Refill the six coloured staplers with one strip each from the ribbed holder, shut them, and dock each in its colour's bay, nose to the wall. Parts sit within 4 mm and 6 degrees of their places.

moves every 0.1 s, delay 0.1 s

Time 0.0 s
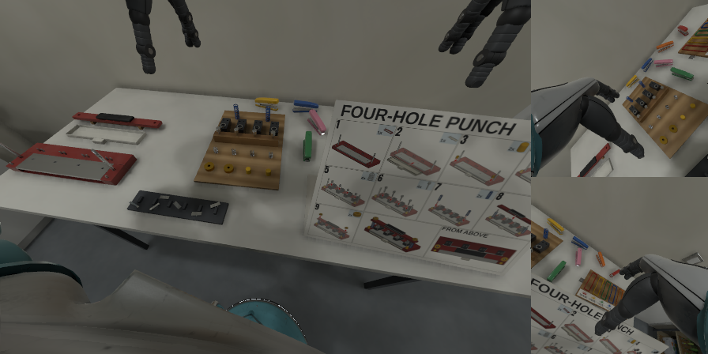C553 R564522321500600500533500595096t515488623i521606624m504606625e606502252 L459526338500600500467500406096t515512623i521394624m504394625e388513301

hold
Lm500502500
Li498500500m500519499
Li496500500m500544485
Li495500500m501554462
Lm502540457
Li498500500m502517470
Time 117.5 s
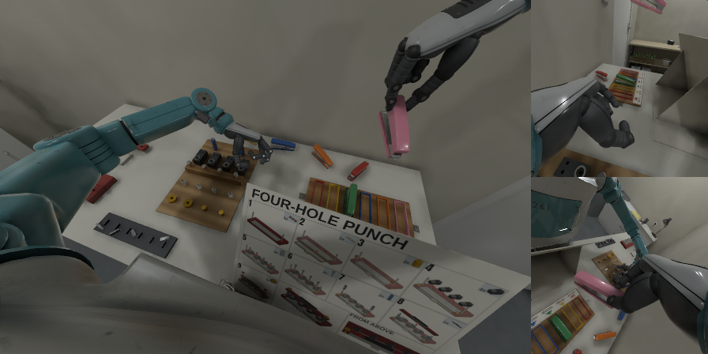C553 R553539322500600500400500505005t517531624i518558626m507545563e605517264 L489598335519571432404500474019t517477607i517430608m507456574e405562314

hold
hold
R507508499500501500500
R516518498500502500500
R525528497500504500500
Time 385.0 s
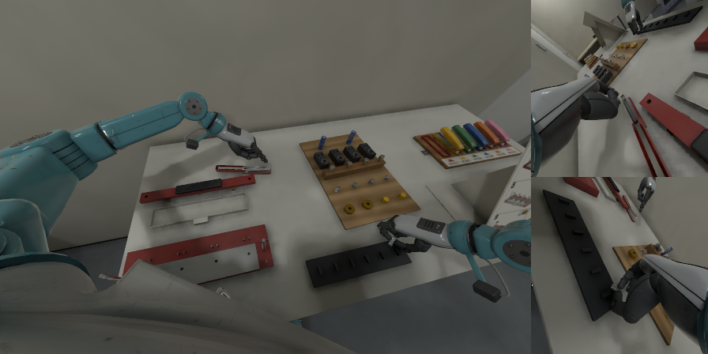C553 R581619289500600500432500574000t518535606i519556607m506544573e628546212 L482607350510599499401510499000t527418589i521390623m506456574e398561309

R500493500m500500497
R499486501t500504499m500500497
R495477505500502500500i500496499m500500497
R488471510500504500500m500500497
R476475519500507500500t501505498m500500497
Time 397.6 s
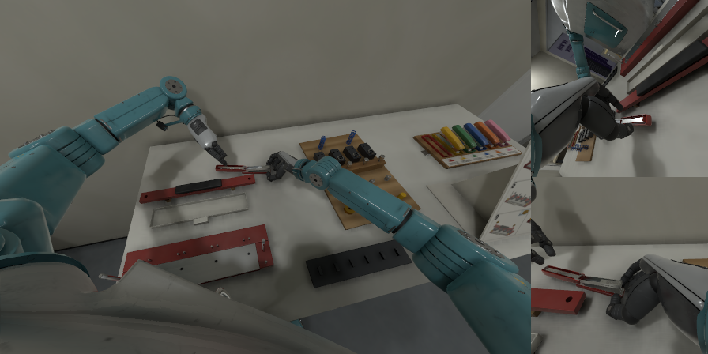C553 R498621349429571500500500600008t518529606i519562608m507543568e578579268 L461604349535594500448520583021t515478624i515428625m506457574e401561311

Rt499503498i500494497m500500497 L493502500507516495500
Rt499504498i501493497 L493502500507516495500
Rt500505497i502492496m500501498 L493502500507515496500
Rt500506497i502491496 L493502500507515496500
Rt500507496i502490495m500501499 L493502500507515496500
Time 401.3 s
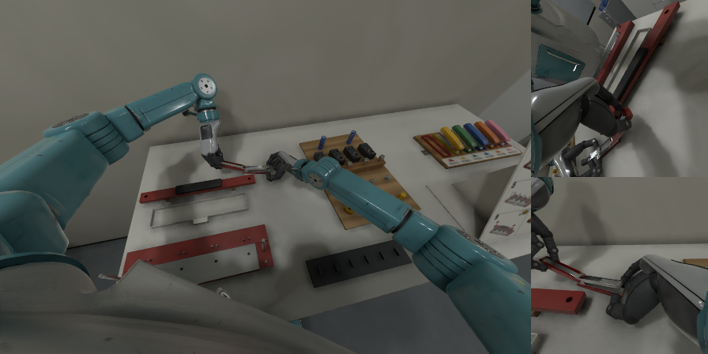C553 R498621349429571500500500600009t519530607i519562608m507545563e577579268 L460608349517598501500500600005t516469624i517442625m506456565e413556319

L511481500500501502500t502482494m500499498e507484507
L515480500500500497500e505487505
L518482501499500494500e506492504
L520484501499500493500
L522488501500500494500
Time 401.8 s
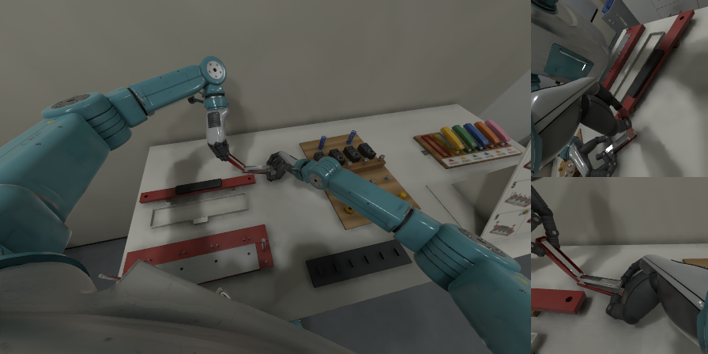C553 R498621349429571500500500600009t519530607i519562608m507545563e578578268 L469598349521598500500500600005t516468624i518442625m506455563e417550322

L524492500500501494500
L524495500500500493500
L525499500500500493500
L525504500500500494500
L524508501500500496500
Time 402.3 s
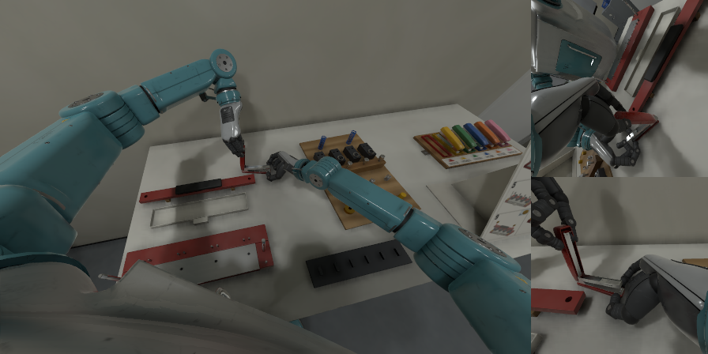C553 R498621349430571500500500600009t519530607i519562608m507545563e578578269 L482596349532595499501500600004t516467624i517443625m506455563e424551323

L523511501500500498500
L521514500
L519518500
L516519501
L512520501
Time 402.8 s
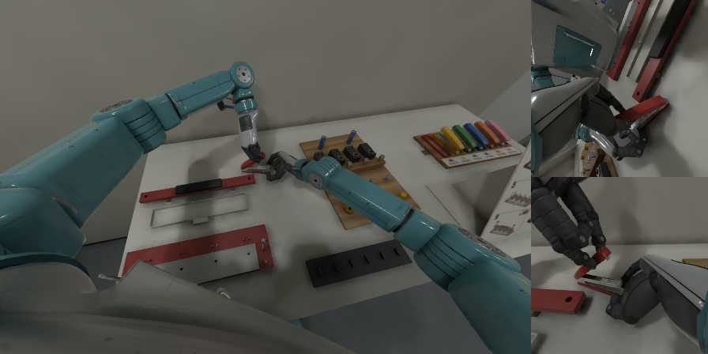C553 R498621349429571500500500600009t519530606i519562608m507545563e578578269 L493603349533594499501501600004t515468624i517441625m506455563e434555324

L509518501t504483494e508503498
L506516501
L503510501501500499500
L501506501
hold
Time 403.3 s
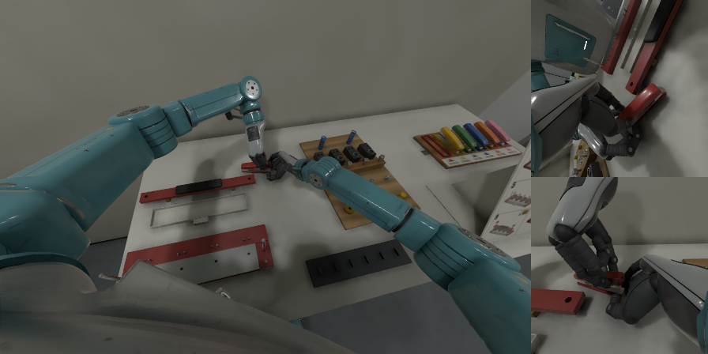C553 R498621349430571500500500600008t519530606i519563608m507545563e578578269 L496610349534594499501500600004t516467624i517441625m506455563e437557323

hold
L500501501
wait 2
Rt499505498i501492497
R499500500t499502499i500497499
R499499500t500499500i500501500
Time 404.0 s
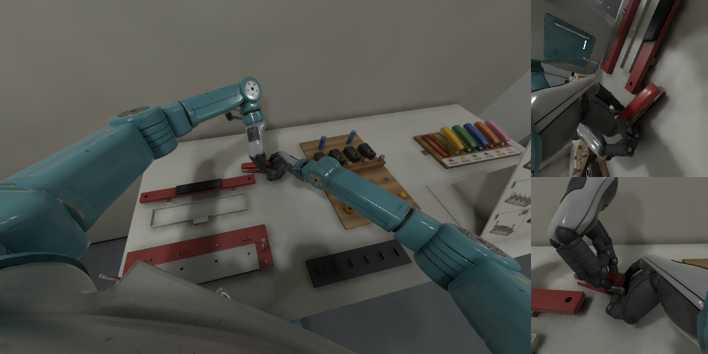C553 R498621349430571500500500600009t519530607i518563608m507545563e578578269 L496611349534594499501500600004t516467624i517441625m506455563e437557323

Rt500498500 Lt504483495
R500498500t500497500i500502500
R501496500t500497500i500502500 L500498501
R508492499t499495500i499506500m500500502 L500489501
R516487497i499506499m500499506 L500478501500498500500
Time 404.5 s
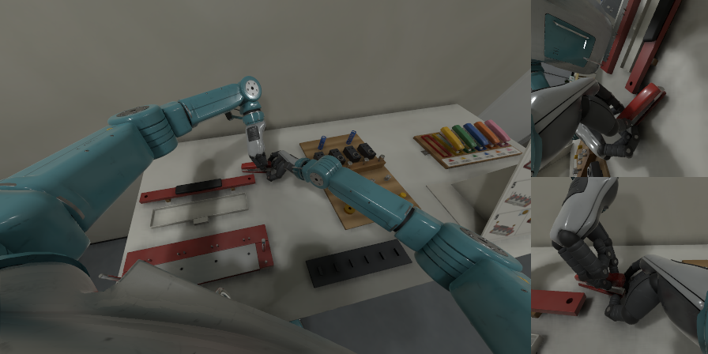C553 R499619349429571500500500600015t519526606i518567608m507545563e579577268 L496609349534594500501500600005t516468624i517441625m506455563e437556323

R524478490t499497500i499504499m500500506 L503472503499494501500
R527471482t499499500i499501500m500500506 L505472506498489503500
R527468474m500500505 L507480508497485504500
R525469468i500499500m500499504 L508490508497483504500
R524469465e536487477 L508494509497482503500
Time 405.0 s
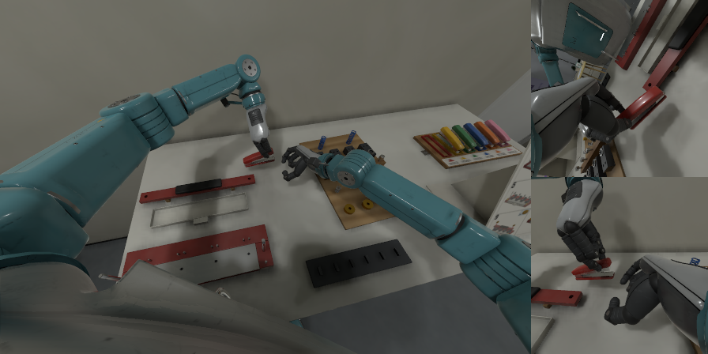C553 R513604338430571501501500600019t517523606i517571608m507544573e597574260 L499598352529596503480503598005t517468624i517441625m506455563e437552325

R523468464 L508495509498482503500
R520466464m500500501 L508495510498483504500
R516465465 L508495510498483504500
R509461466 L509495509499482503500e497495501
R500459468 L508495509499482502500e494495501
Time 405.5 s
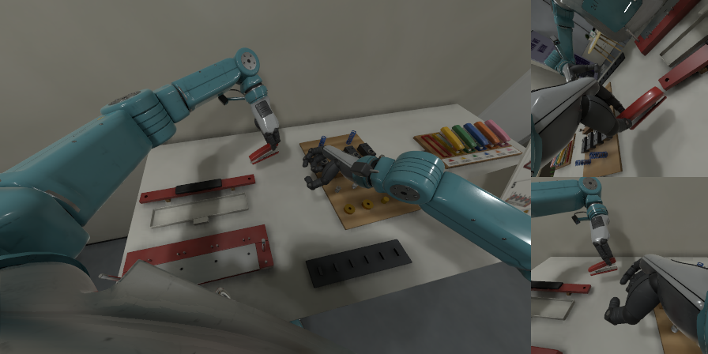C553 R522585319430571501501499600019t517523606i517571608m507543574e612565248 L503595358520598508448504585005t517468624i517441625m506455563e437550325

R490457472499500500500 L507495509500482502500
R483457476 L508495510500482503500
R475458480e492481523 L508495510500482502500
R470461483e485479531 L508495509500482502500
R466462486 L507495509500482502500
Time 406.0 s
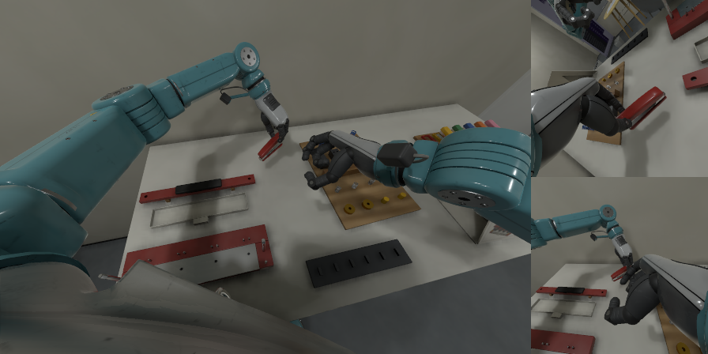C553 R512563307430571501501500600019t517523606i517571608m507543574e610556257 L507592363513598513422502563005t517468624i517441625m506455563e435548325

R466464488 L508495509501482502500
R471470491 L508494509502482501500t504482494i501517494
R479478493 L508494509502482501500
R489488496 L508495509502482501500
L508496509502482501500
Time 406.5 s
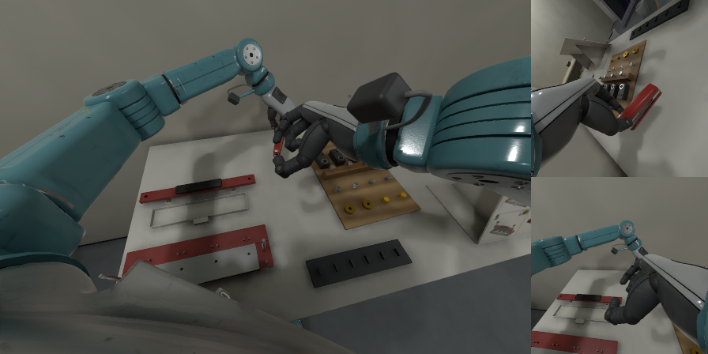C553 R499549302430571500501500600019t517523606i517571608m507543574e599547270 L511589368504598518406498533004t519467624i516441626m506455563e434546325

L508495510502482501500t500483494
L509494510502482500500e501490501
L509495509503482500500
L507495508503483501500
L506496507503486500500
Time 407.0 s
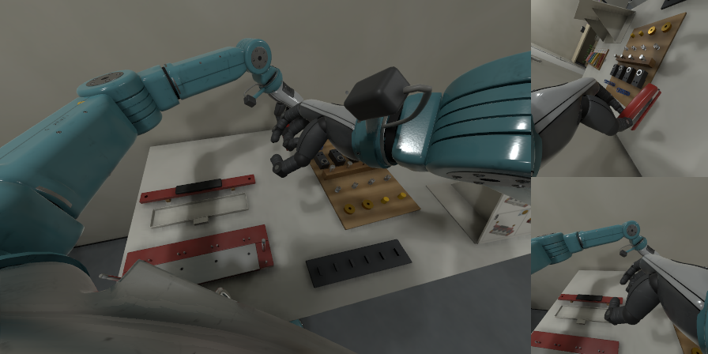C553 R499549302430571500501500600019t517523606i517571608m507543574e599547270 L515587373496597522400496500004t519467624i516441626m506455562e434542326

L505497506503490500500
L502499503501494500500
Lt499483494i503518493
L500500500
hold
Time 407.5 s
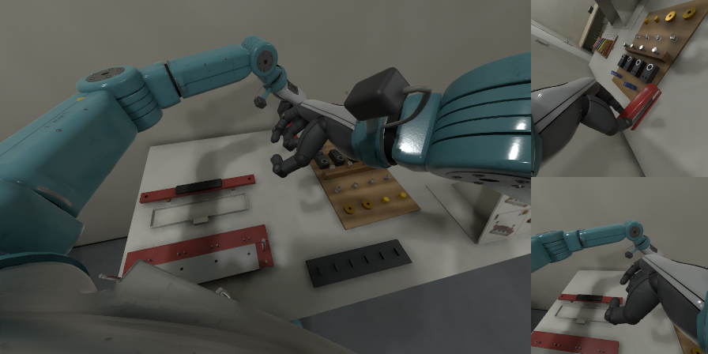C553 R499549302430571500501500600019t517523606i517571608m507543574e599547270 L517586375494597524401496490004t518467624i516441626m506455562e435541326

R500499500 L500499500
R499494499e495504500 L500493499e502507497
R499485499501500500500e489506498 L500483499501500500500e506510493
R499478499e487502496 L499477499e510506490
R500478499e487498495 L500477499e513500489
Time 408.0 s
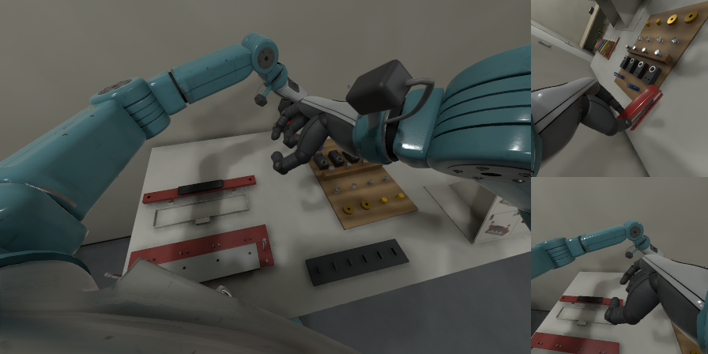C553 R500548304430571501500500600019t517523606i517571608m507543574e596553272 L517585377494597525401496490004t517467624i516441626m506455562e438549326

R500482501e488499494 L500483500e514498489
R500489502e489503495 L500491501t499484494e513502491
R501496501499500500500e491508498 L500498501499500500500e510507494
R501500501
R500500501
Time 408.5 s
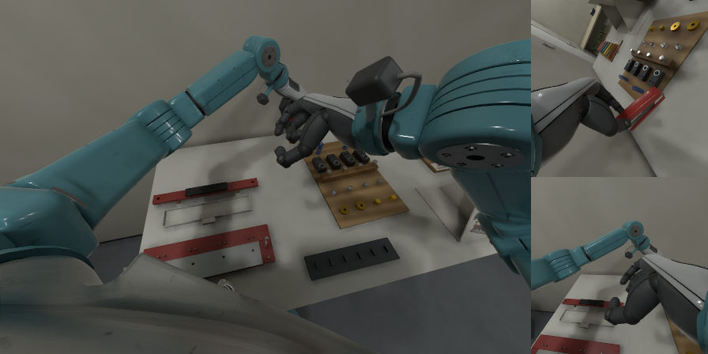C553 R501549307430571500500501600019t517523606i517571608m507543574e592561272 L518587380494597524401496490004t515467624i516441626m506455562e444556324

L500498500
hold
B501498499
B503489495
B506476489
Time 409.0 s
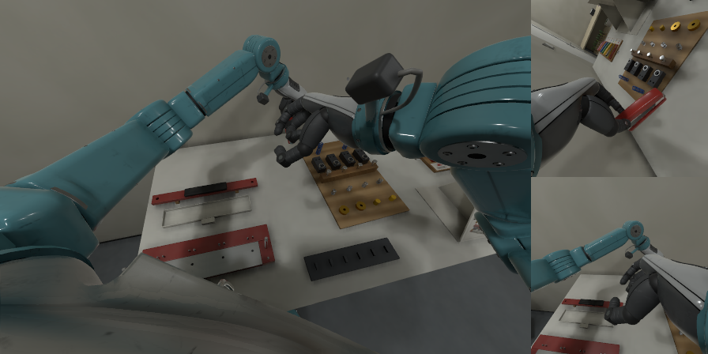C553 R501549307430571500501500600019t517523606i517571608m507543574e593561272 L518587380494597524401496490004t515467624i516441626m506455562e445556324

B509463484
B512452479
L502500500500500501500 B514446476
B514444475
B513446476
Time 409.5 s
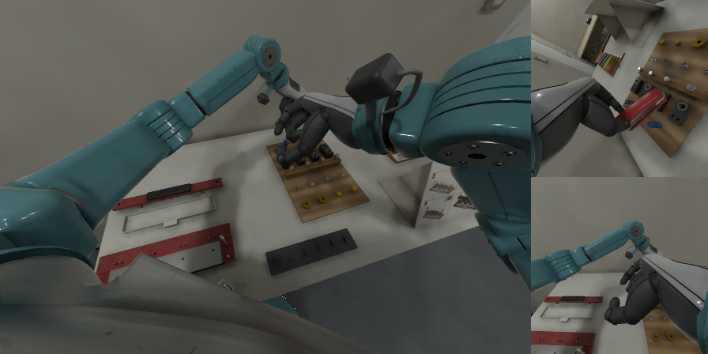C553 R501549307430571500501500600019t517523606i517571608m507543574e592560272 L518587380493597524401495490004t515467624i516441626m506455562e444556324

L499499499 B512452479
B510461483
B507473487
B503487493
L497499500500500499500 B504496497
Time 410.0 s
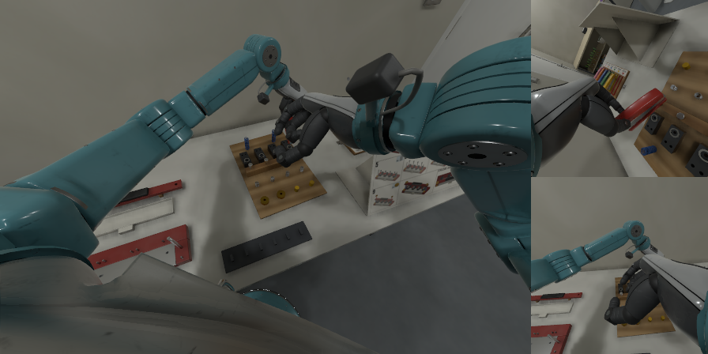C553 R501549307429571500500500600019t517523606i517571608m507543574e591561273 L518587380493597524401495490004t515467624i516441626m506455562e444556325

B513495494
Lt503483494 B526488488
B538481482
B547477478
B551475476
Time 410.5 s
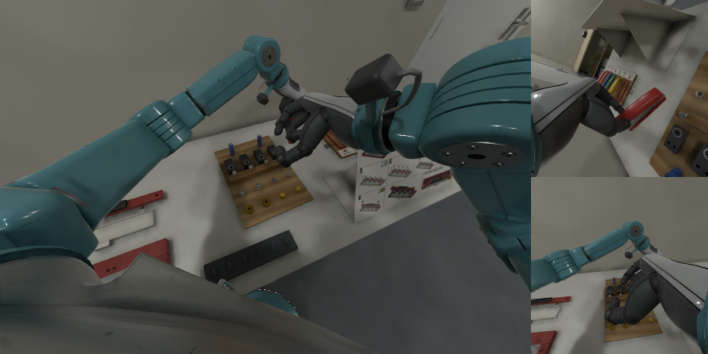C553 R501549307430571500501500600019t517523606i517571608m507543574e592561273 L518587380494597524401496490004t515467624i516441626m506455562e444556325

B552474475
B549475476
B543479480
B533484484
L498499499 B521489489
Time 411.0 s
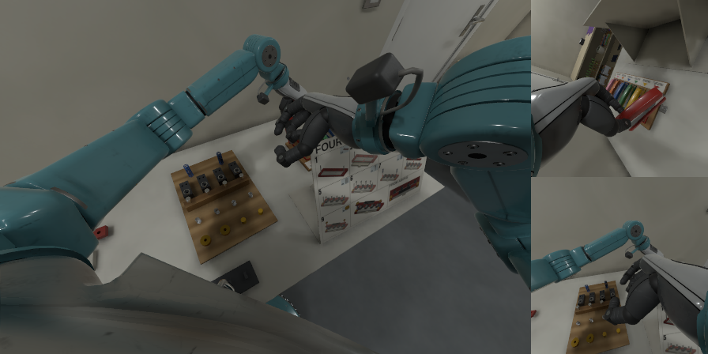C553 R501549307430571500500501600019t517523606i517571608m507543574e591560272 L518587379493597524401496490004t515467624i516441626m506455562e444556324

B509495495
hold
hold
hold
hold
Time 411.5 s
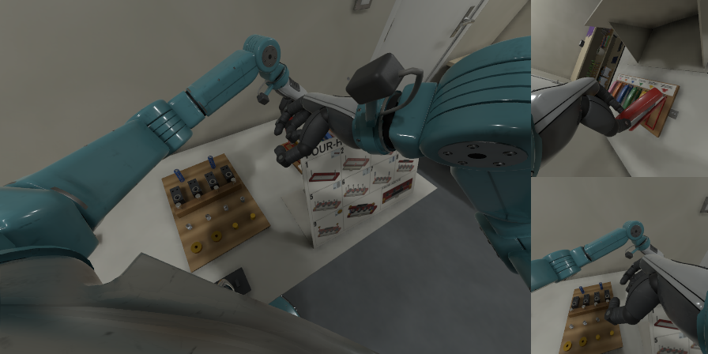C553 R501549307430571500500500600019t517523606i517571608m507543574e592561273 L518587380494597524401496490004t515467624i516441626m506455562e444556325

hold
hold
L502504502501496500500
L504509504502492500500
L506514506503487500500
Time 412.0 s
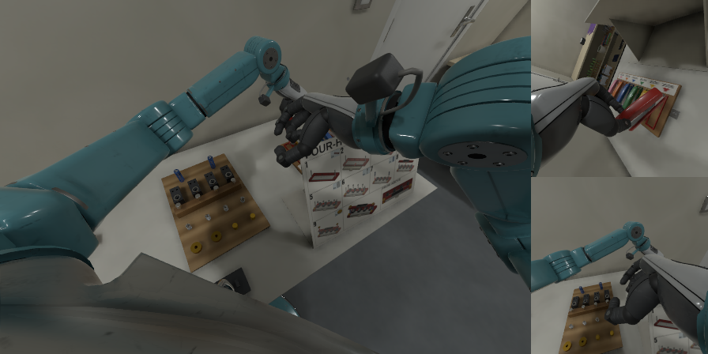C553 R501549307430571500500500600019t517523606i517571608m507543574e592560272 L519588381492597525401496484004t515467624i516441626m506455562e445557324

L507517509504484500500
L508518509505483500500
L509517509505483499500
L507514507504486499500
L505510504503491500500
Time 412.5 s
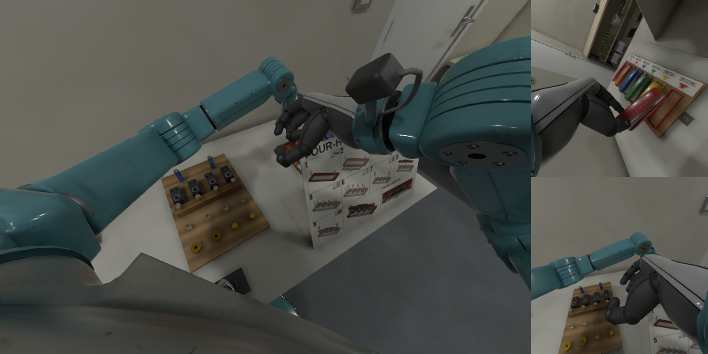C553 R501549307430571500501500600019t517523606i517571608m507543574e592560273 L523597385485595529410499456004t515467624i516441626m506455562e449562322

L502505502502495500500
L501502501
L500500501501499500500
hold
hold
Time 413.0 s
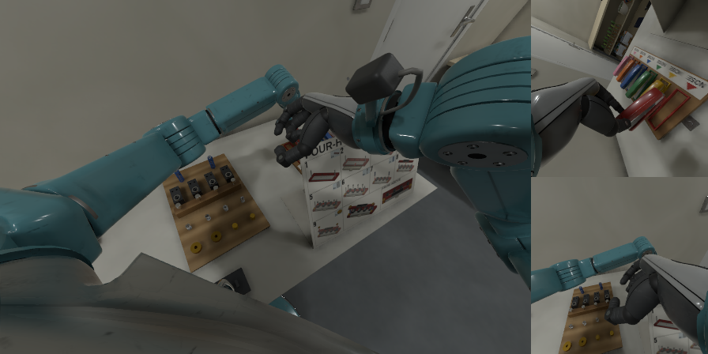C553 R501549307430571500500500600019t517523606i517571608m507543574e592560273 L523599386483594530413500451004t515467624i516441626m506455562e450562322

L500500499
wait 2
L502509499
L503520498
L504529497
L504531498
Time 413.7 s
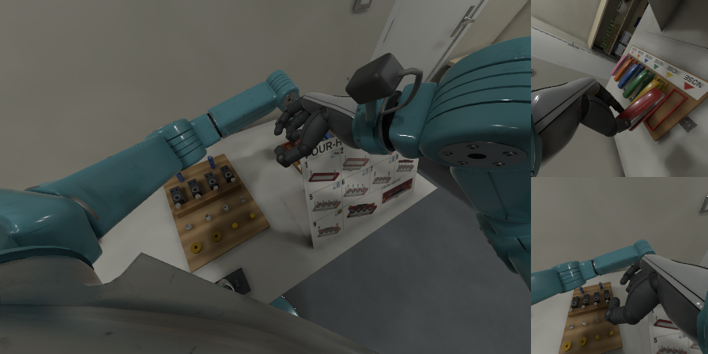C553 R501549307430571500501500600019t517523606i517571608m507543574e592560272 L524605385483594530413500452004t515467624i516441626m506455562e451566320

L503525498
L501517499500501500500
L500513500
L499512501
L499511502
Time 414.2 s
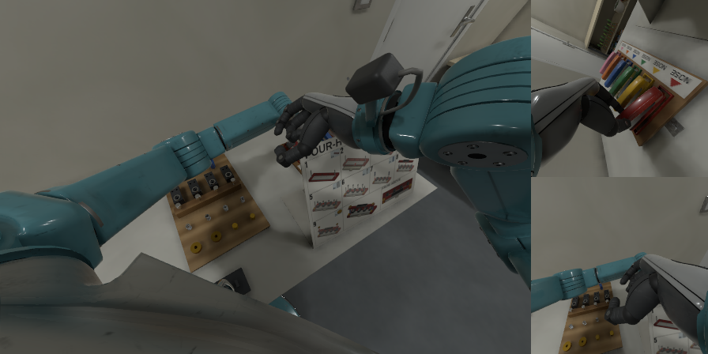C553 R501549307430571500501500600019t517523606i517571608m507543574e592560273 L525616385484594530412500452004t515467624i516441626m506455562e453569318

L498511502
L499507502
L498503503
L498501504
L498501504
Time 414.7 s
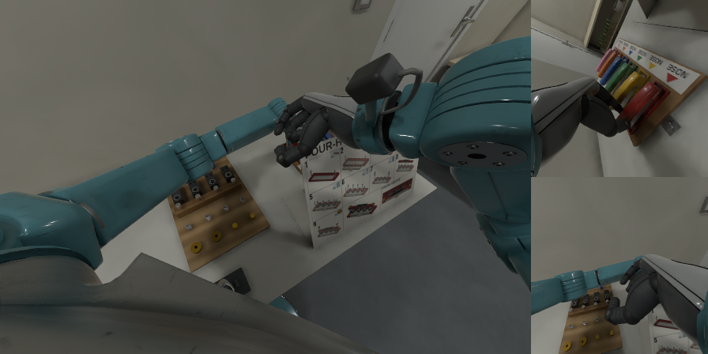C553 R501549307430571500500500600019t517523606i517571608m507543574e592561273 L524619386484594530412500452004t515468624i516441625m506455562e454570318

hold
hold
L498502502500499500500
L497503503
L497503503
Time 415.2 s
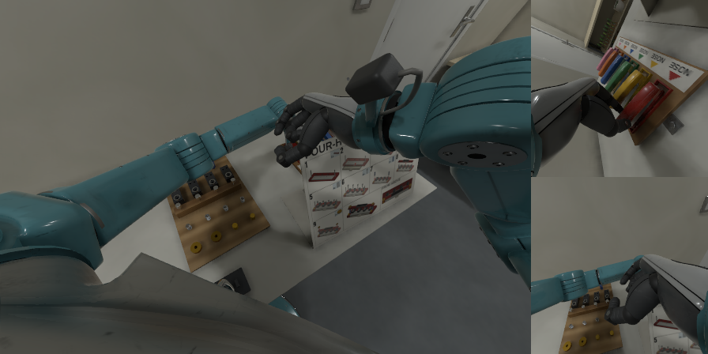C553 R501549307430571500500500600019t517523606i517571608m507543574e592561273 L524619387484594530412500452004t515468624i516441625m506455562e454570318

hold
hold
L498501502t501491498i502509497
L498500502t499500500i500501500
L498499502t500501500i500499500
L498497502t500501500i499499500
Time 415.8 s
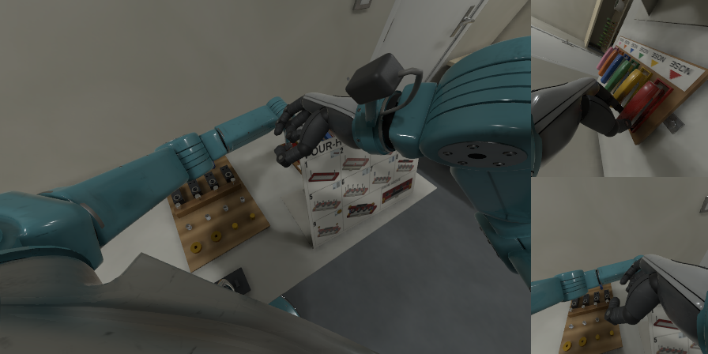C553 R501549307430571500500500600019t517523606i517571608m507543574e592561273 L523619388484594530412500452007t515469624i516439626m506455563e454570318

L499490501t500502500i500498500
L500480499t500503500i500498500
L499469493t500509500i500490500m500501504
L498462486t500513500i500486499e484490507
L496465474t500510500m500501508
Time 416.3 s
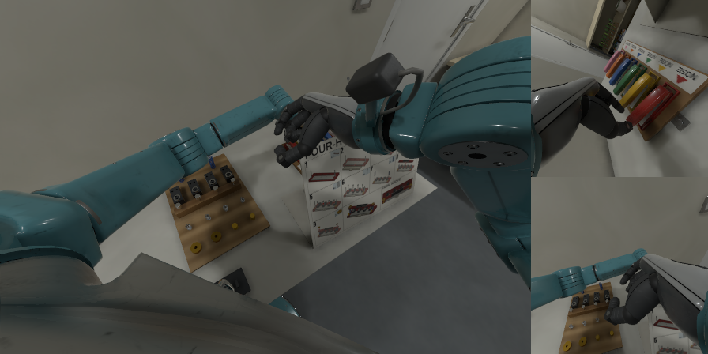C553 R501549307430571500500500600019t517523606i517571608m507543574e592560272 L523607385484594530412500452020t515478624i515430626m506456566e449566320

L493471463m500501507
L492474457m500500506
L492476457
L493482464m500499502
L495487474
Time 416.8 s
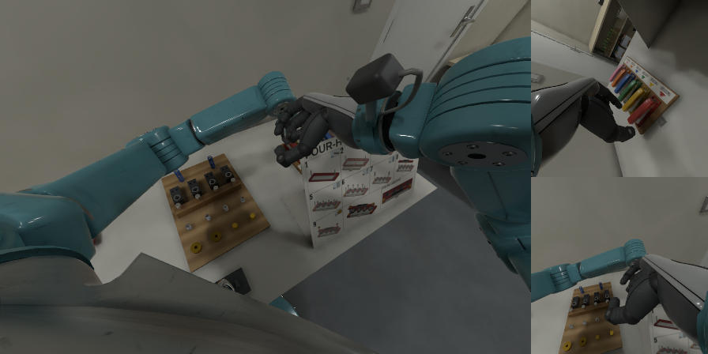C553 R501549307430571500500500600019t517523606i517571608m507543574e592561273 L519593364484594531412501452028t515483624i516424625m506457574e438568320

L498493486
hold
hold
L500500500
hold
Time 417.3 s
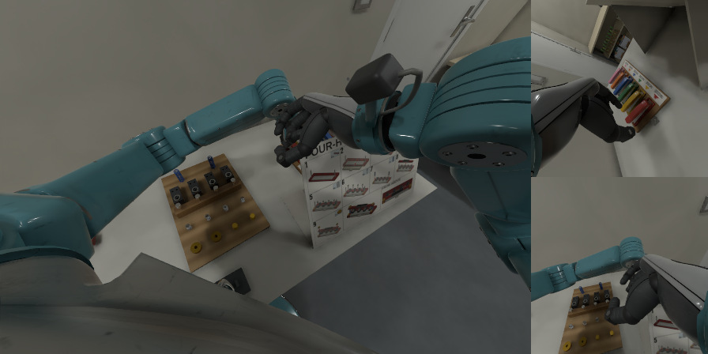C553 R501549307430571500501500600019t517523606i517571608m507543574e592561272 L518591361484594530413500452028t515483624i516424625m506456574e438568320

hold
hold
hold
hold
hold
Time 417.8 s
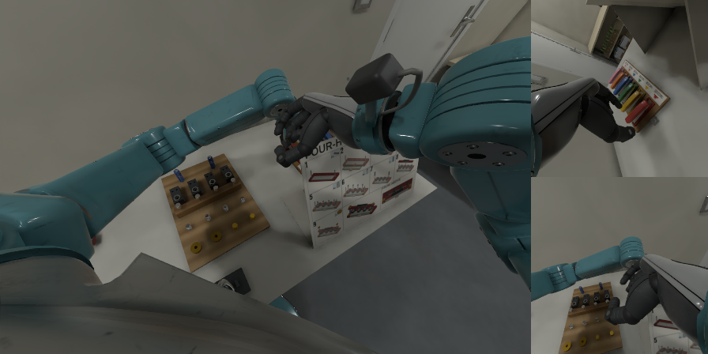C553 R501549307430571500500500600019t517523606i517571608m507543574e592561273 L518591361484594530413500452028t515483624i516424625m506456574e438568320

hold
